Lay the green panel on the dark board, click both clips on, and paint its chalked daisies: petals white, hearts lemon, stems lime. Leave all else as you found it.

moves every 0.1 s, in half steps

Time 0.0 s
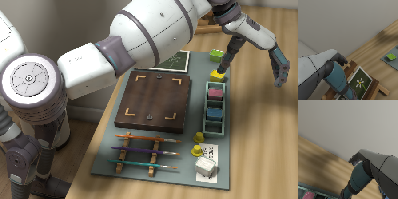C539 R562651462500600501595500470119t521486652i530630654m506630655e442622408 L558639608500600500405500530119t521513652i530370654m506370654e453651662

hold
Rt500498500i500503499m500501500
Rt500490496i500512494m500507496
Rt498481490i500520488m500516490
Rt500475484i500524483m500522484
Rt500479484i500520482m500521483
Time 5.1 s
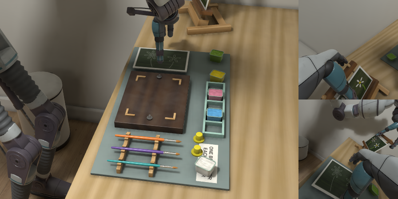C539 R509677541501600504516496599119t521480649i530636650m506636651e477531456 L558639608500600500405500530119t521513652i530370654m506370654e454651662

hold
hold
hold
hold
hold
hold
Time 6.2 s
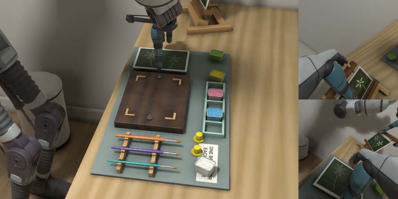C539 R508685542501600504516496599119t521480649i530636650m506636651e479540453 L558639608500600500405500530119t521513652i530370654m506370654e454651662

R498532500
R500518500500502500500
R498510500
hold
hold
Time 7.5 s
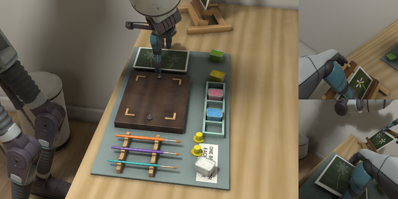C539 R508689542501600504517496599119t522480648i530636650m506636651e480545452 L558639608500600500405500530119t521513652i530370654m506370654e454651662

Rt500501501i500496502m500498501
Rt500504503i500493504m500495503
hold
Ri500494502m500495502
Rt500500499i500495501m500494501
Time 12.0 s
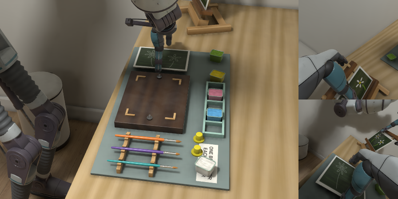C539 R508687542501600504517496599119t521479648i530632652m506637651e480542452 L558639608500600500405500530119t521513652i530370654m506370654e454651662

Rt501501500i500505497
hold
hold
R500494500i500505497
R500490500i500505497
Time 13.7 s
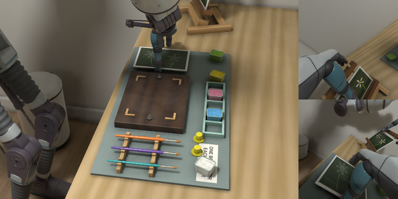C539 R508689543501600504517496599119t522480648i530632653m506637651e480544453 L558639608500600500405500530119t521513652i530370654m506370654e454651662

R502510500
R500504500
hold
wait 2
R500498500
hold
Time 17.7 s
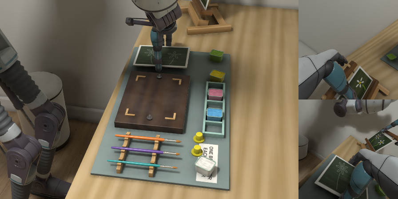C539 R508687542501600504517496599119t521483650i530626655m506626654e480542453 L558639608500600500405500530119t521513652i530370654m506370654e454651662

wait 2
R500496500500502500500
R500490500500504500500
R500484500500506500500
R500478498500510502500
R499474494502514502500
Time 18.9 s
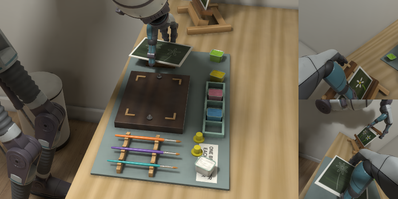C539 R507678536501600505545495589119t521483650i530626655m506626654e470553425 L558639608500600500405500530119t521513652i530370654m506370654e454651662

R494496450500538500500e440582404
R493498448500538500500
R495498448502538500500
R491506447502538502500
R493500446502538500500
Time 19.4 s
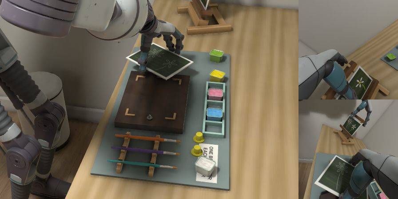C539 R506678522502600506573495568119t521482650i530626655m506626654e454573403 L558639608500600500405500530119t521513652i530370654m506370654e453651662

R493498446500536500500
R491500447500536500500
R493500446500538500500
R493502446500538500500e459526472
R493500448500536500500e464516475
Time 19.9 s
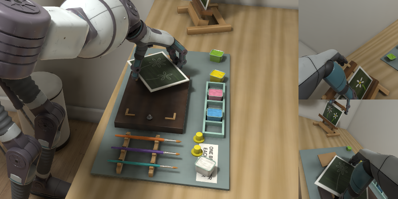C539 R504678507503600506592495538119t521482650i530626655m506626654e440583393 L558639608500600500405500530119t521513652i530370654m506370654e453651662

R493500448500536502500
R491502447500538502500
R493500446500538500500
R492504449500536500500
R495506456500534500500
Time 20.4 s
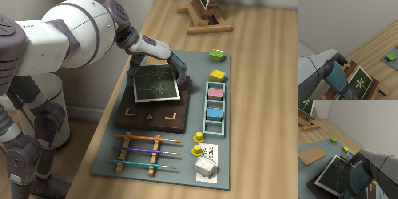C539 R502678493504600506600496505119t521482650i530626655m506626654e431588387 L558639608500600500405500530119t521513652i530370654m506370654e453651662

R494512462500530502500
R496514472500524500500
R498514482500516500500
R500512492498508500500
R502508498
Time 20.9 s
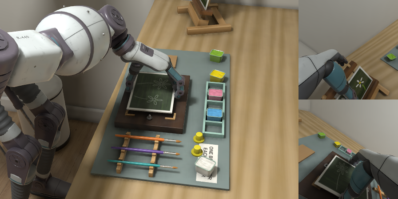C539 R502681486504600506599496485119t521482650i530626655m506626654e428592386 L558639608500600500405500530119t521513652i530370654m506370654e453651662

R500506500
hold
hold
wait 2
R500500500500502500500
R502502500
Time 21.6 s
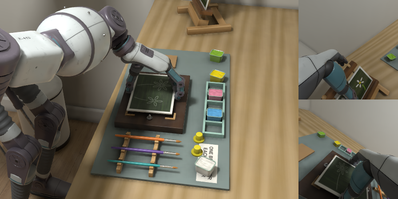C539 R502682486504600505599496485119t521482650i530626655m506626654e428593386 L558639608500600500405500530119t521513652i530370654m506370654e453651662

R504506499e507496503
R504506499
R504504499
R502502500500500502500
hold
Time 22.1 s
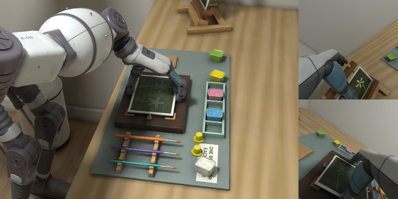C539 R502683486504600505599497485119t521482650i530626655m506626654e429592387 L558639608500600500405500530119t521513652i530370654m506370654e453651662

R502500500
hold
R500500500
hold
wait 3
R500500500498500498500
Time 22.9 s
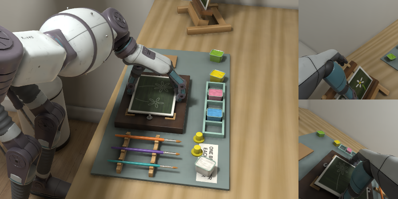C539 R502683486504600505599497485119t521482650i530626655m506626654e429592387 L558639608500600500405500530119t521513652i530370654m506370654e453651662

hold
hold
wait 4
Rt500502501i500497501m500497501
Rt501500500i500501500m500499500
Rt500500499m500501500
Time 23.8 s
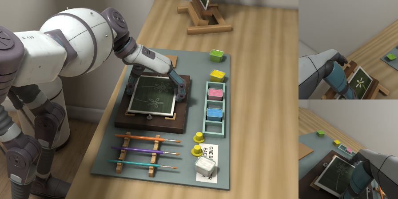C539 R503683486504600504599496485119t522481649i530626655m506625654e430592387 L558639608500600500405500530119t521513652i530370654m506370654e453651662

Rt500501500
Rt499500499i500502499m500502500
Rt500497499i500507497m500505500
Rt500496498i500510496m500510497
Ri500512495
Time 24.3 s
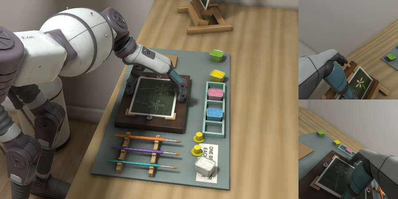C539 R503683486504600504599496485119t521478647i529628654m506633653e430592387 L558639608500600500405500530119t521513652i530370654m506370654e453651662

Rt500500499
Rt500502501i501508496
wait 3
Ri500504498
Ri500504497
hold
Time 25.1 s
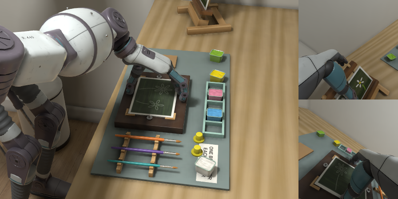C539 R503683486504600504599496485119t521480648i530631653m506637651e430592387 L558639608500600500405500530119t521513652i530370654m506370654e453651662

Ri500506497
Ri500506497
R500498500i500506497
R500492500
R502482500
R500470500
R500462500
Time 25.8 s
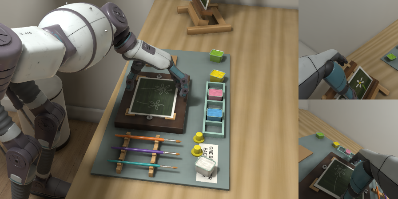C539 R503679486504600504599496485119t521480648i530632653m506637651e429590387 L558639608500600500405500530119t521513652i530370654m506370654e453651662

R500466500
R500478500
R500490500
hold
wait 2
Rt500501500m500498500
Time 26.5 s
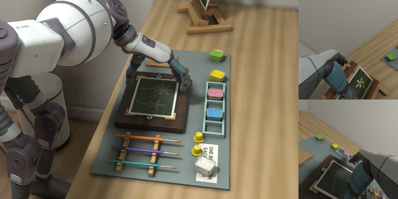C539 R503675486504600504599496485119t521480648i530632653m506636651e429588386 L558639608500600500405500530119t521513652i530370654m506370654e453651662

Rt500502501i498503498m500482501
Rt500504502i495500499m500445487
Rt500507504i493499500m502428460
Rt500505503i494500500m503442444
hold
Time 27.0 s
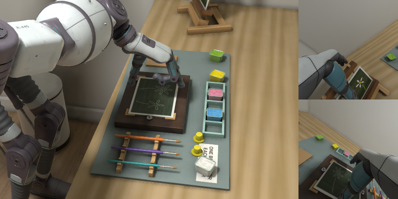C539 R503675486504600504599496485087t521486652i522630653m508558605e429588386 L558639608500600500405500530119t521513652i530370654m506370654e453651662

hold
Rm500498493
Rm500499497
R502498498t500503501i500496501
R503496493t500506501i500493501
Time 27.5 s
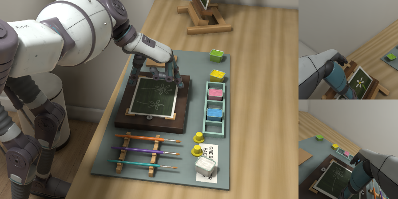C539 R503674486504600504599496485081t521488652i522624654m508554593e429588386 L558639608500600500405500530119t521513652i530370654m506370654e453651662

R508494488t500509501i500491501
R514492481t500510500i500493499
R521490471t500511500i500495498
R526490460t500511500
R531494453498502500500t500511500i500496499
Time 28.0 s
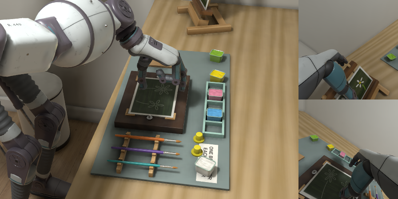C539 R508672478504600504599497485058t522504653i522612654m508554593e425585384 L558639608500600500405500530119t521513652i530370654m506370654e453651662

R532496448t500510499i500493500e486480491
R534500448498500500500t501510493i500490496e486480491
R536500448t502511485i501489490
R536500448t502510483i502490486
R534502446t501506487i502491485
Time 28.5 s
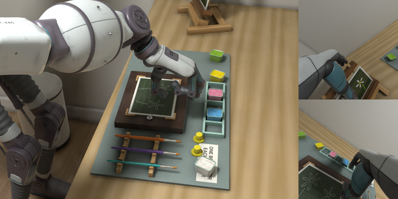C539 R517672464504600503599497484032t524522637i523595642m508554593e421581381 L558639608500600500405500530119t521513652i530370654m506370654e453651662

R534502446498500500500t500506493i502492490
R534502448t500507497i502491495
R535502450t500507499i501491499
R533504450t500508500i500495500e498490498
R530506457t500497501i500499500
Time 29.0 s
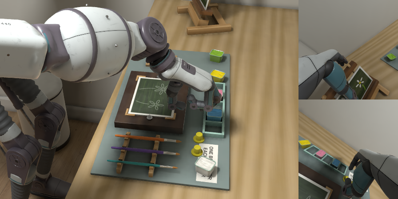C539 R526673451503600502599497484017t524532633i526583635m508554593e419578380 L558639608500600500405500530119t521513652i530370654m506370654e453651662

R524512467498500500500t501499499i501496499m500500498
R516516476t500499500i500499500m500501500
R511522483t500504499m500500501
R508524488498502498500t500504500m500500501
R504522491t500501500i500499500
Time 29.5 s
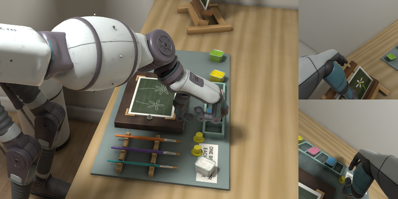C539 R530678446503600500599497484016t524532633i526582635m508554593e420580380 L558639608500600500405500530119t521513652i530370654m506370654e453651662

R503516493t500502499i500496499m500500497
R503510495t500502500i500500501m501500500
R504506497i500501500m500500501
hold
hold
hold
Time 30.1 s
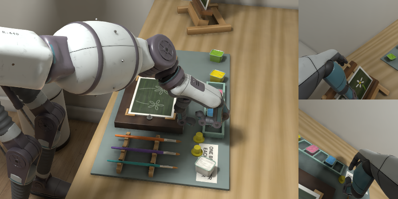C539 R531680445503600500599497484013t524534633i526582635m508554593e421581381 L558639608500600500405500530119t521513652i530370654m506370654e453651662

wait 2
R500504500
R500510500
R502516502
R502522502
R502526502
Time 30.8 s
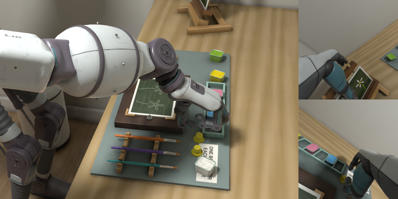C539 R531684445503600500599497484013t524534633i526582635m508554593e421583381 L558639608500600500405500530119t521513652i530370654m506370654e453651662

R502528502
R502528500
R500528500
R500520500
R500512500
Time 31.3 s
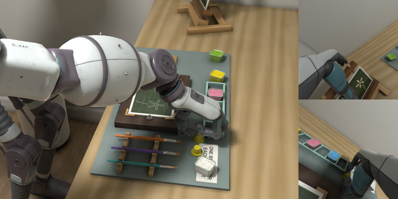C539 R531691445503600500599497484013t524534633i526582635m508554593e423587382 L558639608500600500405500530119t521513652i530370654m506370654e453651662

hold
hold
hold
R500502500t500503500i500497500
Rt500504500i501495500
R500502500t500504500
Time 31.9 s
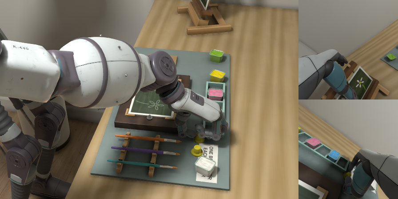C539 R531691445503600500599497484010t524536633i526580635m508554593e423588382 L558639608500600500405500530119t521513652i530370654m506370654e453651662

Ri501495500
Rt500502500i500495500
Ri500495500
Rt500503500i500495500
Rt500500499i500499499
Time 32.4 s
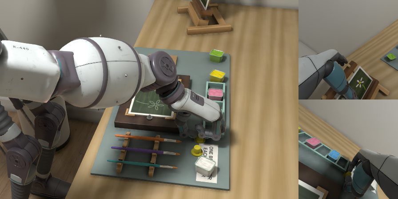C539 R531691445503600500599497484004t524539633i527573636m508554593e423588382 L558639608500600500405500530119t521513652i530370654m506370654e453651662

R500498500t500503498i500497498m500500497
R500494500t501506497i501495497m500499496e502490502
R499484504t501507497i501494497
R495472513t501508497i501492497m500500496
R487466527m500500496
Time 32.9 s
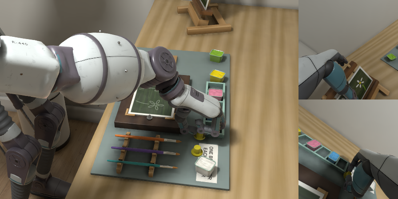C539 R531688446503600500599497484002t524540632i527572635m508554589e423586382 L558639608500600500405500530119t521513652i530370654m506370654e453651662

R484456542m500500496
R478460562m500500496
R471468579m500500496
R466478593e534500517
R464484601m500500496e544504524
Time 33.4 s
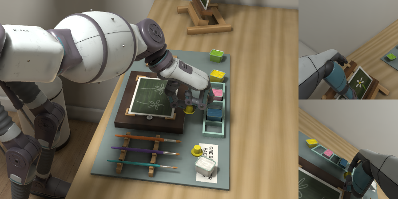C539 R524679464504600500599496484002t524540632i527572635m509554582e426584384 L558639608500600500405500530119t521513652i530370654m506370654e453651662

R460490604e549512529
R460492604e552518534
R460496604m500502499e555520540
R462496604e559522547
R463502599e559526549
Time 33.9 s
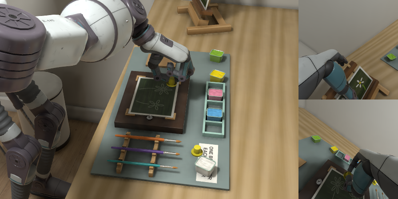C539 R513677491504600500599496484003t524540632i527572635m508556579e440589394 L558639608500600500405500530119t521513652i530370654m506370654e453651662

R465508591e555528550
R474510573
R482510553
R486514531
R493508514
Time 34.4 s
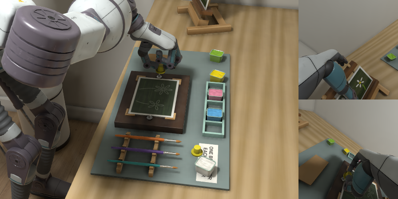C539 R507679508503600500599497484003t524540632i527572635m508556579e451595404 L558639608500600500405500530119t521513652i530370654m506370654e453651662

R497504505
R500502502
hold
R500500500
hold
hold
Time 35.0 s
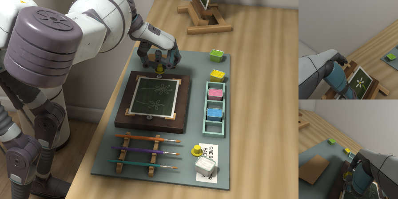C539 R506680509503600500599497484003t524540632i527572635m508556579e451596405 L558639608500600500405500530119t521513652i530370654m506370654e453651662

R500504500t501512496i502489494
R498508500t502513495i503488493
R498512500t502514495i503487493
R498514500
R498516500i501486492
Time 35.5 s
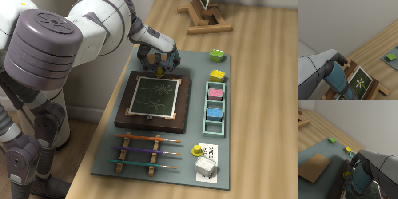C539 R506682509503600500599497484002t525541633i529572635m508556579e451597405 L558639608500600500405500530119t521513652i530370654m506370654e453651662

R500516500
R500520500
R500524498
R500528498
R498534498
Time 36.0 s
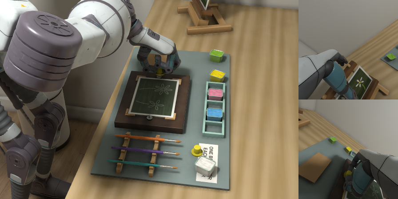C539 R506684510504600500599497484003t524541632i527572634m508556579e451598405 L558639608500600500405500530119t521513652i530370654m506370654e453651662

R497532496
R499532496
hold
hold
R499534496
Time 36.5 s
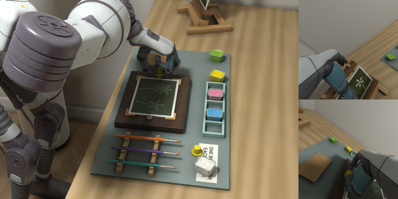C539 R506684510504600500599496484003t524541631i527573634m508556579e451599405 L558639608500600500405500530119t521513652i530370654m506370654e453651662

R499538496498500500500
R499542496
R499546496i503486495m500500499
hold
hold
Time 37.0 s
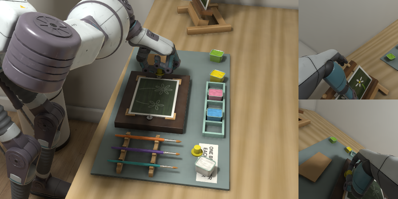C539 R506685510505600500599495484003t524541630i529573634m509556578e451599406 L557639608500600500405500530119t521513652i530370654m506370654e453651662

R501548496
R501552496
R499554496
R500558498
hold
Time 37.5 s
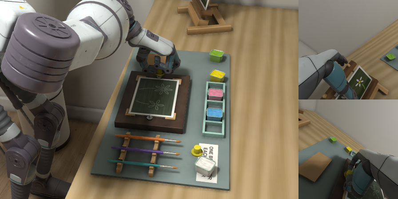C539 R506685510505600500599495484003t524541629i529573633m509556578e450600405 L557638608500600500405500530119t521513652i530370654m506370654e453651662

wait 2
R502560498
R502564498
R502566498
R508506498500500502500 L510508500
hold
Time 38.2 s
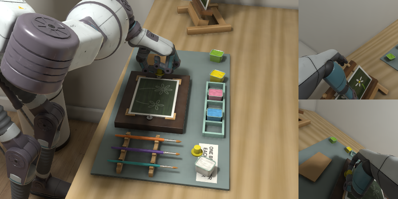C539 R506684510505600501599496484003t525541631i529573635m509556578e450599405 L557639608500600500405500530119t521513652i530370654m506370654e453651662

hold
hold
hold
hold
R500510498
